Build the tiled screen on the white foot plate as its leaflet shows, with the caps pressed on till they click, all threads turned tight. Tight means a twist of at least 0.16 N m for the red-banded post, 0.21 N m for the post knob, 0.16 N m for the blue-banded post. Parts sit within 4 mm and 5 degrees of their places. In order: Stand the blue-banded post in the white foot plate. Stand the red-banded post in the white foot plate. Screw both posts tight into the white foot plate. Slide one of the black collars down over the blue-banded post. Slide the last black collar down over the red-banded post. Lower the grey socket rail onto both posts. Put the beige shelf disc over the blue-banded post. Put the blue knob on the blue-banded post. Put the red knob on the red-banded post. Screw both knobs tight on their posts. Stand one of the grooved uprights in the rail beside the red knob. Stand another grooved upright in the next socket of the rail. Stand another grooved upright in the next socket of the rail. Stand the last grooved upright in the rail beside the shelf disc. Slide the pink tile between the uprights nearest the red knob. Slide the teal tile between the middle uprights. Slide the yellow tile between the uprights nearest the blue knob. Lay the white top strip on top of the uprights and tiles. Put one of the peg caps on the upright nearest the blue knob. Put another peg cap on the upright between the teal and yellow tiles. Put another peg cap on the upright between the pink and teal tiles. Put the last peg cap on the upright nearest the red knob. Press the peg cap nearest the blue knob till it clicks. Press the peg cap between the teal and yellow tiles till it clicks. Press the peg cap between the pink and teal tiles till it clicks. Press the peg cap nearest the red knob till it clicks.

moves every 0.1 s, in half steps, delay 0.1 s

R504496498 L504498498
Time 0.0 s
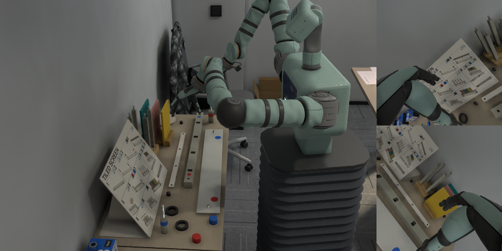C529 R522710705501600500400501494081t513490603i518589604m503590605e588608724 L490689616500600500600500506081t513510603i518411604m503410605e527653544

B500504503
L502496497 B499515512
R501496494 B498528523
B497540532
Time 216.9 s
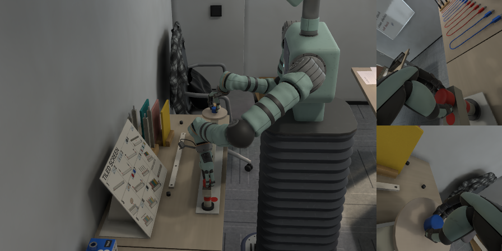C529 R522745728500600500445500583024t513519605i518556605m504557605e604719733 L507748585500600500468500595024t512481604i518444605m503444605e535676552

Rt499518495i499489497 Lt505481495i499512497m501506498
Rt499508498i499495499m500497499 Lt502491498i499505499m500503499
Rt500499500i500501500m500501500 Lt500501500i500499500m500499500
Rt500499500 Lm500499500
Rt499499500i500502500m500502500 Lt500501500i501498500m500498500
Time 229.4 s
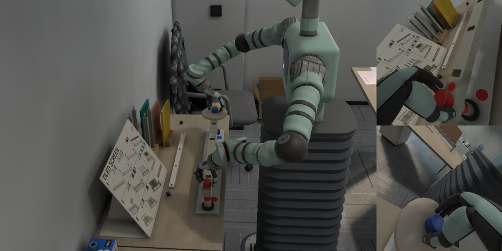C529 R523745728500600500595500468043t513511604i518567605m504567605e560675762 L508749587501600500582499443043t513489604i518433605m503433605e571675523

R500498500501428498500 L499496497499422502500
R500498500503452499500 L501498498498448503500
R502498501500476500500 L502498501497476501500
hold
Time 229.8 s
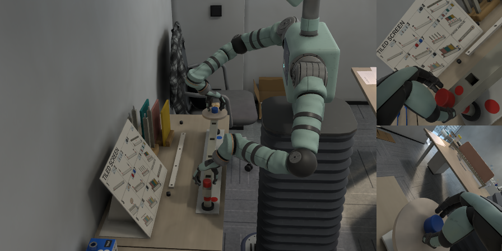C529 R523745728500600500597500523043t513511604i518567605m504567605e555675758 L507748586500600501600500497043t513489604i518433605m503433605e580692530

L503498499
L503498499499500502500
hold
hold
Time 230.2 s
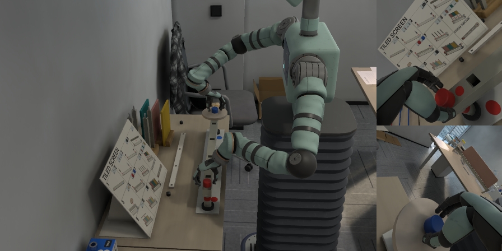C529 R523745728500600500597500526043t513511604i518567605m504567605e555675757 L507748586500600500600500499043t513489604i518433605m503433605e580693530

Rt500505500i500495500m500495500 Lt500495500i500504500m500505500
Lt500494500i500505500
Rt500505500i500495500m500495500 Li500505500m500505500
Rt500504500i500495500m500495500 Lt500495500i500505500m500505500
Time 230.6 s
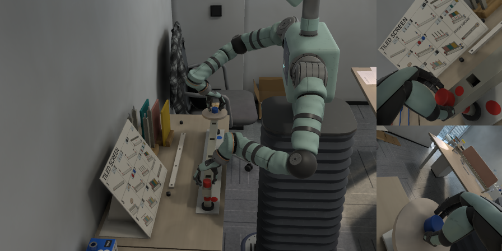C529 R523745728500600500597500526036t513515605i518563605m504563605e555675757 L507749586500600500600500499035t513485604i518437605m503437605e580693531

Rt500504500i500495500m500495500 Lt500496500i500505500m500505500
Rt500504500i500495500m500495500 Lt500499500i500505500m500505500
Rt500499500i500495500m500495500 Lt500501500i500505500m500506500
Ri500495500m500499500 Li500501500m500506500
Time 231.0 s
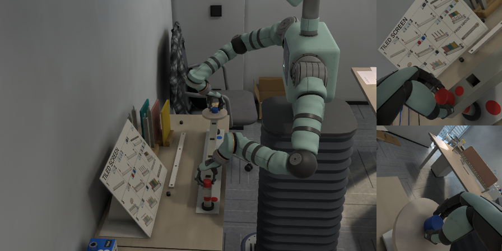C529 R523745728500600500597500525028t513517605i518557605m504558606e555675757 L507748586500600500600500499028t513483605i518442606m503443606e580693531

Rt500507499i499497499m500498499 Lt500496499i500502499m500501499
Rt501515497i499492497m500496498 Lt501487497i500507498m501502498
Rt501520495i499489496m500494498 Lt502480495i499512496m501504497
Rt501515496i500491497m500495498 Li499512497m500506498
R503498499502508501500t501514497 L502496501500508500500m500506498
R503498499502530501500 L502496501500528500500
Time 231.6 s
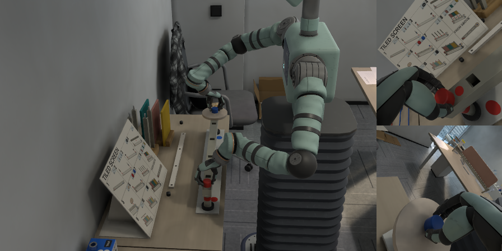C529 R522745728500600500597500525025t513519604i518555605m503557605e555675757 L507749586500600500600500498025t513481604i518443605m503444605e580693531

R503496499500554500500 L502496501500554500500t501482495i500512496
R503496499499578502500 L503498502501582498500
R502498501499590502500 L504498500501592498500t501480495i500513496m501506498
R502498501498584499500 L504496500502582501500t502482495i499511497
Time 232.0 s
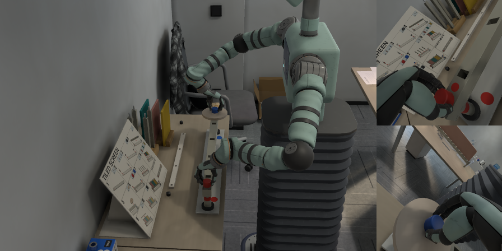C529 R523745728500600501597500477025t513519604i519555605m503557605e558675760 L508749586501600500588499452024t512481604i518443605m503444605e575681524

R502498501498574499500t501514496 L504498500502572501500t502484496i499510497m501505498
R502498501499568502500t502516496i499489497m500493498 L503498499500568500500t502487497i499509498
R502496501499566502500t502518495i498487496 L500496496498566499500
R500496500500566500500t502518495m501492498 L501496498498568499500t501485496i499511497m500506498
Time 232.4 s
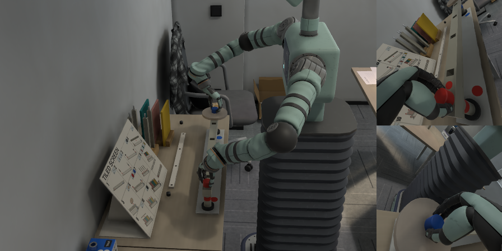C529 R523745728500600500569500428024t513520604i519556605m503558605e566675766 L507749586500600500549500413025t514480604i518442605m504444605e562664523

R500498500500570500500m501492497 L503498499500574500500t499483495i499514496m500507498
R500498500501584503500i499486496 L503498499503586499500t499482495i499515496
R500498500502598501500 L503498499501598498500
R499498502500602500500 L503498499500604500500
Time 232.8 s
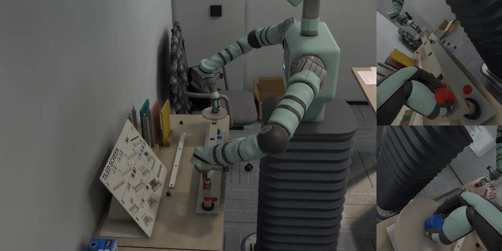C529 R523745728500600501515501401024t513520604i518557605m503558605e577674773 L508749586500600500491500400024t514479604i518442606m503443605e556668527

R500498504499600502500 L503498499500604500500i499515495m501508497
R500498504501596503500 L503496499497598501500
R501500503502592501500 L501498498497592501500t500487497i499511497m501506498e447502552
R503500499500588500500e550520503 L500498500497590501500t501488497i499510497
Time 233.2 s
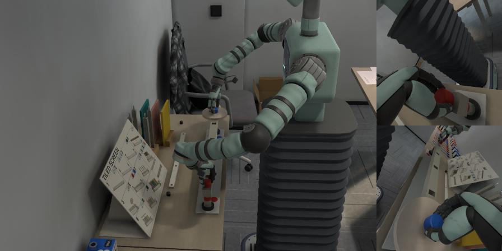C529 R523745728501600501443501418024t515521604i518557605m504558605e590669779 L508749586500600501424500435024t512480604i518443605m503443605e545673538

R503498499499586502500t498517495i499485495e571574485 L500496500497590501500t501486497i499511497m501507498
R501498503502592501500 L501496498499592502500t501484495i499513496
R501500503503600502500 L501498498500598500500t501482495i499515496m500508497
R500498504503604502500 L501498498498602499500
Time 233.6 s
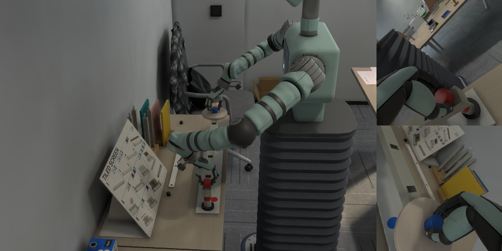C529 R522745727502600499404501473024t514520604i518556605m504557605e602681776 L508749585500600501400500501025t512480604i518442605m503443606e536673548

R501498506503606502500e523616409 L501498498499602502500t501484496i500512497m500507498
R501498506503604502500 L500498500499602502500t501486497i500510497m501506498
R502498504503604499500 L500496500499602502500
R502498504503590499500 L502496501499586502500t502483496i499511497
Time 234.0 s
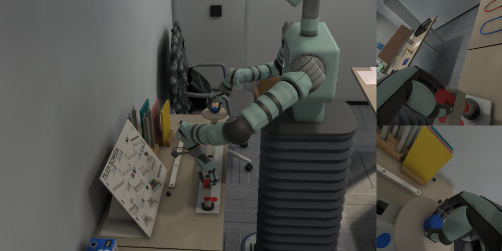C529 R522745728500600499414500551024t515519604i518556605m504556605e607705757 L507749585500600501431500573025t512481604i518443605m503444605e533674553

R503498502503568499500t498517496i499489497m500496499 L502498501499566502500t503481494i499512496m501507497
R503498502503540499500t498519495i499488497m500495499 L502498501500540500500t503480494
R503498502503516499500t498520494i499487496 L502496501500514500500
R505498503m500494498
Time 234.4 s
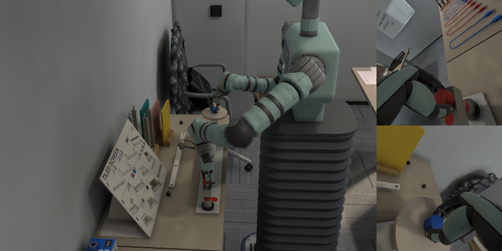C529 R522745728500600500445500583024t514519604i519556605m504557605e604718734 L507749585500600500468500595024t512481604i518444605m503444605e535676552

R505498503500498500500
hold
Rt499518495i498488496 Lt502481495
Rt499509498i499494498m500497499 Lt501491498i500506499m500503499
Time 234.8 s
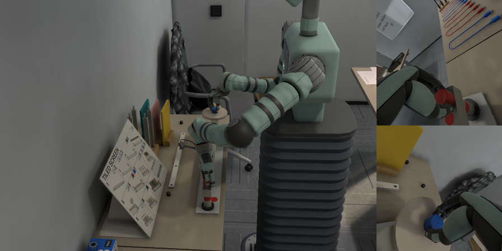C529 R522745728500600500445500584024t513520604i519556605m503557605e604719733 L507749585500600500469500595024t512481604i518444605m503444605e535676551

Rt500499500i501500500m500501500 Lt500501500i500499500m500499500
Ri500501500
R503498502t500499500i500501500m500502500 Lt500501500i500498500m500498500
Rt499498500i499502500m500502500 Lt500501500i500498500m500498500
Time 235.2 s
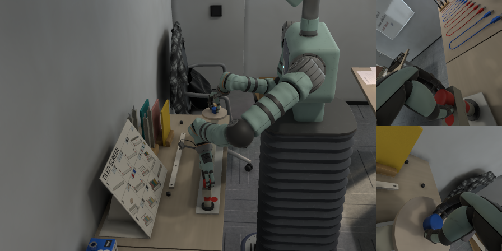C529 R522745728500600500445500584028t514517605i520558605m503558605e604719733 L507749585500600500468500595028t512483604i518442605m503443605e535676551

Rt499497500i500503500m500504500 Lt500503500i500497500m500497500
Rt499492500i499510500m500508500 Lt501507500i500492500m500491500
Rt499494500i499509500 Lt501505500
Rt499497500i499505500m500505500
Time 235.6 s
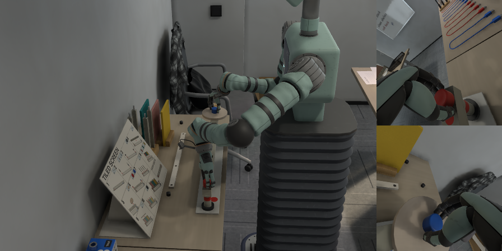C529 R522745728500600500445500583039t513512605i519564606m503564605e604719733 L507749585500600500468500595038t512487604i518436605m503437605e535676551

Lm501498500
Li500499500
hold
R502498501500486500500e503488530 L502498501500486500500
R502498501500464500500 L503498499500466500500
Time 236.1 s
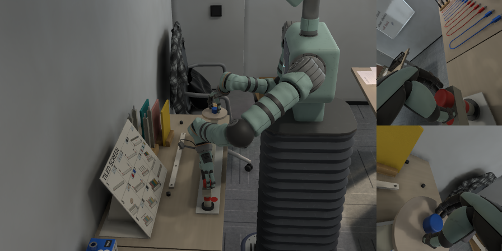C529 R522745728500600500443500582044t513511605i518567606m503567605e604719733 L507749585500600500466500594043t513489604i518433605m504433605e535676551

R502498501500438500500 L503496499500438500500
R503498499499414502500e515420629 L502496501500414500500
R503498499497400501500 L502496501500402500500
R503496499498396499500 L502496501500398500500
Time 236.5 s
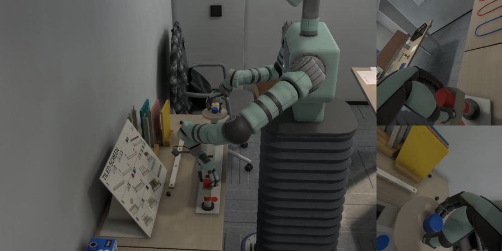C529 R522746728500600501409500542044t513511605i518567606m503567605e607708754 L507749585500600500423500564043t513489604i518433605m504433605e533674553

R504494498498396499500 L503498499500398500500
R504496498498396499500 L504498498500398500500
R504494498497398501500 L502498497502402501500
R503494499497404501500 L504498498503406499500
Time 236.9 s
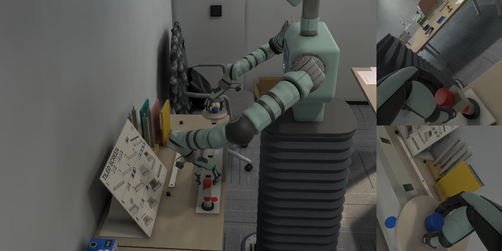C529 R523746727501600501407501464044t513511605i518567606m503567605e603684775 L508749586500600499401500490043t513489604i518433605m504433605e535672549

R500494504498410499500 L504498498503410499500
R499494506498410499500 L503498499500410500500
R499494502497406501500 L504498500500408500500
R502494497497402501500 L504498500502404501500
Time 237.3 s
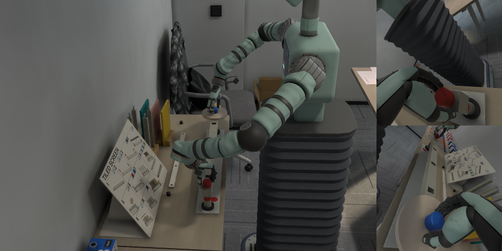C529 R523746729501600502452502412044t513511605i518567606m503567605e591668779 L507749586501600499432500427044t513489604i518433605m504433605e543672539

R502494497498398499500 L503498499501400503500
R502496497498396499500 L504498498499398502500e555476452
R501498498500398500500 L503498499502402501500
R500498500503414499500 L502498501501416503500
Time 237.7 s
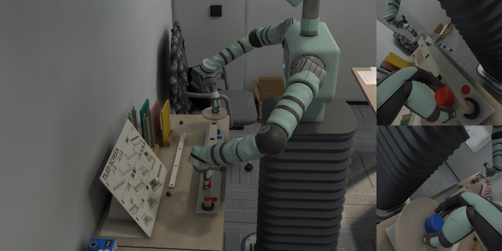C529 R523745728500600500518500402044t513511605i518567606m503567605e578674774 L507749586501600499493499400044t513489604i518433605m504433605e555669528

R500496500503428499500 L504498500499430502500
R502498501501434498500 L506496501502436501500
R502498501501436498500 L506496506502438501500e528510489
R502498501502436501500 L505496508502438501500e556554490
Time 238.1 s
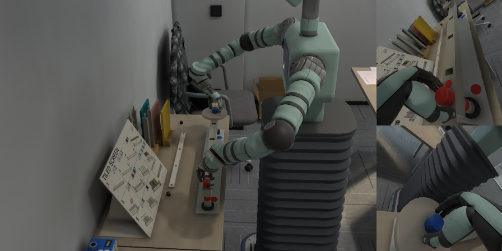C529 R523745728500600500570500429044t513511605i518567606m503567605e567675767 L507749585501600499550499413044t513489604i518433605m504433605e560662524

R503496499502436501500 L502498501500436500500e566574496
R503496499503424499500 L500498496499424502500
R502498501500408500500 L499498497499406502500
R500498500500416500500 L498496496499412502500
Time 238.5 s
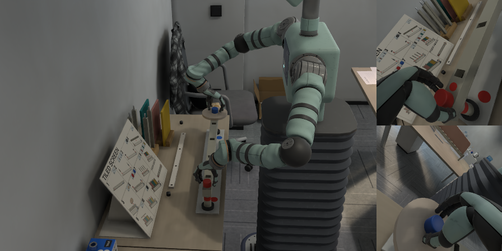C529 R523745728500600500597500475044t513511605i518567606m503567605e559675761 L508749586501600501586499449044t513489604i518433605m504433605e573677523

R500498500502436501500 L499496497498432503500
R502498501502462501500 L501498498497458501500
hold
hold
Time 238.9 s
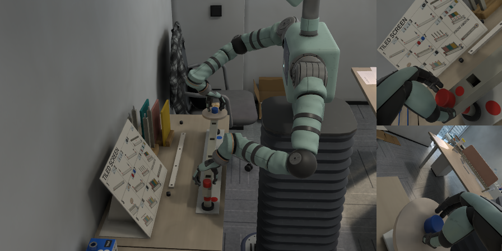C529 R522745728500600500597500525044t513511605i518567606m503567605e556675758 L507749586500600501600500498044t513489604i518433605m504433605e580692530

hold
Rt500505500i499496500m500496500 Lt500496500i500504500m500504500
R503498499500500500500t500507500i499495500m500495500 Lt500495500i500505500m500505500
Ri500495500m500495500 Lt500495500i500505500m500505500
Rt500505500i500494500m500495500 Lt500495500i500505500m500505500
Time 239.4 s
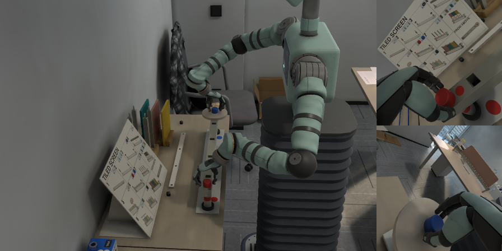C529 R523745728500600500597500525039t513513605i518565606m503565605e555675758 L507749586500600500600500499040t513487604i518435605m504435605e580693530

Rt500504500i500494500m500495500 Lt500496500i500505500m500505500
Rt500499500i500494500m500495500 Lt500496500i500505500m500505500
Ri500494500m500495500 Lt500501500i500505500m500505500
Ri500499500m500495500 Li500501500m500505500
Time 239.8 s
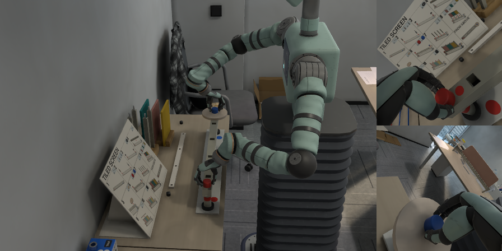C529 R523745728500600500597500525028t513517605i518558606m503558605e555675757 L507749586500600500600500499029t513483605i518442605m504442605e580693530

Rt501508499i500496499m500499500 Lt500497500i500502500m500501500
Rt501516497i500491497m500497498 Lt501489498i500507498m500502499
Rt502522494i499486495m500494497 Lt501481496i499512497m500505498
Lt501485496i499510497m500505498
R502496501500506500500t501521494i499486495m501492497 L502496501499506502500t501485496i499511497m500506498
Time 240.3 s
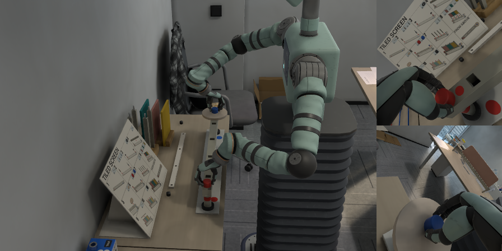C529 R523745728500600500597500525024t513519604i518555605m503556605e555675758 L507749586500600500600500499025t512482604i518443605m504444605e580693530

R503496499500526500500 L502496501500526500500
R503496499500552500500 L503498502500552500500t502485497
R503496499500578500500 L505498503500578500500m500505498
R503496499500590500500 L506498501501592498500
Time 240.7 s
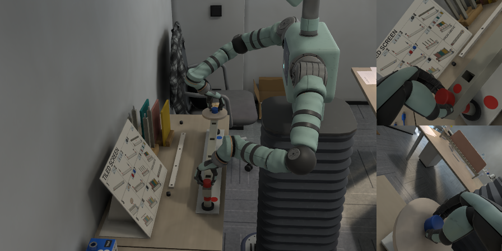C529 R523745728500600501600500497024t512519604i518555605m504556605e556675759 L507749586500600499596500470025t512482604i517444605m503444605e578687527

R500496500499582502500 L504498500503584499500t502483496i500512497m500506498
R500496500499572502500 L504498500503570499500t503481495i500513496
R502496501499566502500 L504498500500566500500t503479494i500515495m501507497e428428510
R500496500499564502500 L502498497497564501500
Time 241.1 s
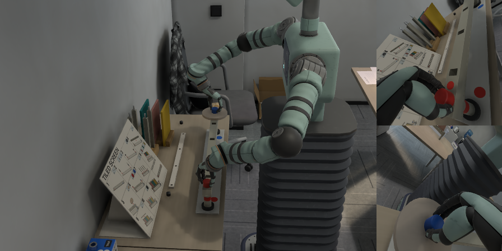C529 R523745728500600501580500439024t512520604i518556605m504557605e563675764 L508749586500600500561500421025t512481604i517443605m503444605e565667522

R500496500500564500500 L502498497498564499500
R500496500500566500500 L504498500501568498500t501481494
R500496500499578502500 L504498500503582499500
R499496502501594503500 L506498499500598500500
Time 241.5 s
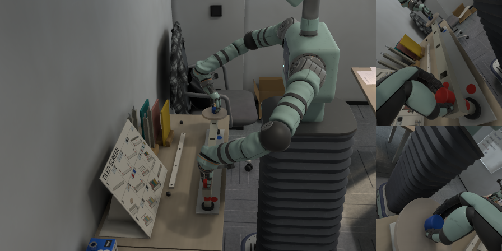C529 R523746728501600500539500408024t512520604i518556605m504557605e572675770 L507749586500600500515500401024t513480604i518443606m504444605e558664525

R499498502502602501500 L503498499500602500500
R500498504499602502500 L503496499500602500500
R500498504501598503500 L503496499498598499500
R500498504502594501500 L502498497497594501500
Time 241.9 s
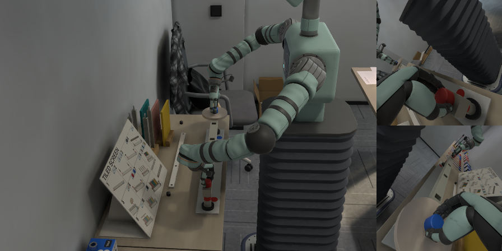C529 R523746727501600500464501407024t513521604i518557605m504558605e587672777 L508749586500600501441501419024t512480604i518443605m504444605e548671534

R501498503500588500500e542504507 L501496498497592501500
R502498501499586502500e566560489 L501496498497590501500
R502498501501590503500 L502496497497590501500
R501498503503598502500 L502496497499596502500
